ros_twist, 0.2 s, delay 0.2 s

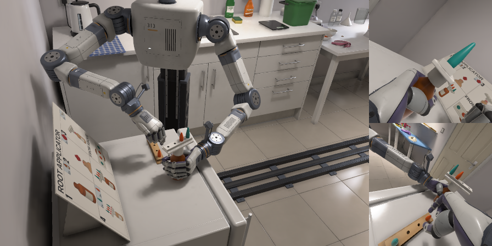R 465 60 925, -12 12 -99, 41 91 7, 15, tips 15 26 124, 15 68 125, 6 43 74, -10 40 66, -22 39 59. L 575 118 921, 28 -96 -6, -96 -28 -4, 0, tips 17 -35 121, 22 -54 122, 5 -44 120, -12 -49 120, -27 -62 108. Base. Camera 1333 311 1638, -81 -14 -57, -19 98 3

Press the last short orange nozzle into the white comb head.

right_twist: {linear: {x: -0.007, y: -0.002, z: 0.001}, angular: {x: -0.12, y: -0.13, z: 0.10}}
right_gripper: {position: 0.015}
right_thumb: {thumb_x: 0.000, thumb_y: 0.000, thumb_z: 0.000}
right_index: {index_x: 0.000, index_y: 0.000, index_z: 0.000}
right_middle: {middle_x: 0.000, middle_y: 0.000, middle_z: 0.000}
right_ring: {ring_x: 0.000, ring_y: 0.000, ring_z: 0.000}
right_little: {little_x: 0.000, little_y: 0.000, little_z: 0.000}
left_twist: {linear: {x: 0.000, y: 0.000, z: 0.000}, angular: {x: 0.00, y: 0.00, z: 0.00}}
left_gripper: {position: 0.000}
left_thumb: {thumb_x: 0.000, thumb_y: 0.000, thumb_z: 0.000}
left_index: {index_x: 0.000, index_y: 0.000, index_z: 0.000}
left_middle: {middle_x: 0.000, middle_y: 0.000, middle_z: 0.000}
left_ring: {ring_x: 0.000, ring_y: 0.000, ring_z: 0.000}
left_little: {little_x: 0.000, little_y: 0.000, little_z: 0.000}
cmd_vel: {linear: {x: 0.000, y: 0.000}, angular: {z: 0.00}}
